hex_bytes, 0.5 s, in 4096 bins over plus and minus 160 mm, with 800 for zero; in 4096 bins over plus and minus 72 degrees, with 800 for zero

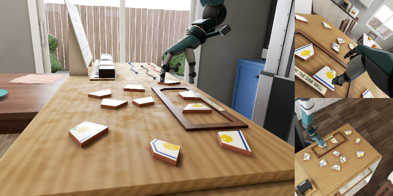R 95 131 639, -2 99 -16, -97 -6 -23, 54, tips 15 -1 124, 15 94 125, 6 43 74. Camera 203, 1 29 96, 100 -3 0

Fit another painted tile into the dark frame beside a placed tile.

5A3AE77A46F65244F46FC800800800800800800800800800
